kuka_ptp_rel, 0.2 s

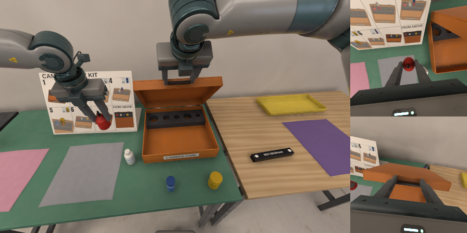R joints 114 21 -86 121 -102 93 -86, 572 -13 321, 61 6 -79, 11 -99 1, 80. L joints 132 52 -125 128 -82 72 -105, 514 280 195, 20 2 -98, 11 -99 0, 41. Torso joints 632. Base. Head 0 44. Camera 136 1 562, 72 0 -69, 0 -100 0

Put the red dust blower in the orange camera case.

R: PTP_REL {A1 -0.08, A2 -0.73, A3 0.06, A4 -7.58, A5 -0.62, A6 -1.60, A7 -6.74}
R: GRIP(77.2)
L: PTP_REL {A1 0.05, A2 0.03, A3 0.02, A4 0.10, A5 0.00, A6 0.01, A7 0.07}
L: GRIP(40.0)
